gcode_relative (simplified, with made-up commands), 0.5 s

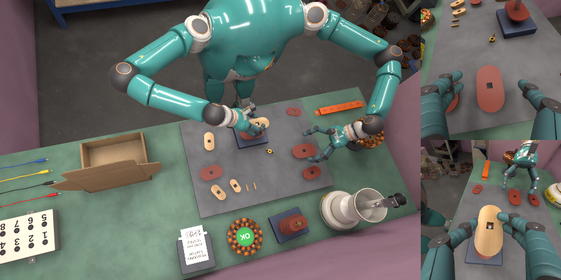R 409 -67 153, 1 78 -62, 98 11 16, 36, tips 0 -31 146, 12 18 146, -12 27 147. L 518 142 69, -5 -68 -73, -98 19 -11, 97, tips 0 57 146, 12 -57 147, -12 -57 147. Base. Camera 742 -404 1062, -31 15 -94, 23 97 8

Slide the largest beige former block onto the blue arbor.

T1 G91 G1 X-0.2 Y-1.2 Z-7.2 A0.0 B0.4 C0.3 S21.7
T2 G91 G1 X0.0 Y0.0 Z0.0 A0.0 B0.0 C0.0 S97.2
